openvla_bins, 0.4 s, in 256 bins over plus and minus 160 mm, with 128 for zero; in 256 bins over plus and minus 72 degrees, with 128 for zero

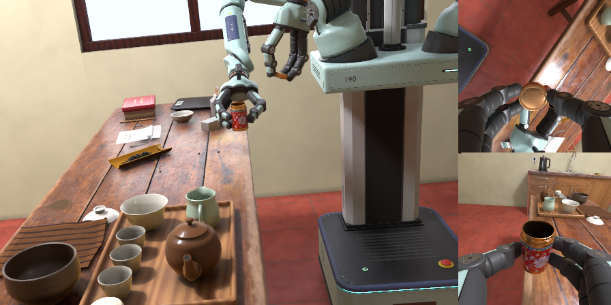R 31 -97 1426, 0 67 -74, -100 7 6, 38, tips 0 -29 176, 15 31 178, -15 32 178. L 136 -221 1368, -23 95 23, -75 -2 -66, 36, tips 0 29 176, 15 -29 178, -15 -29 178. Camera 507, -9 -94 -34

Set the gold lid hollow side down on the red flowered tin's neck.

165 125 115 127 116 124 39 128 128 128 128 128 128 128 128 128 94 141 133 133 130 122 35 128 128 128 128 128 128 128 128 128
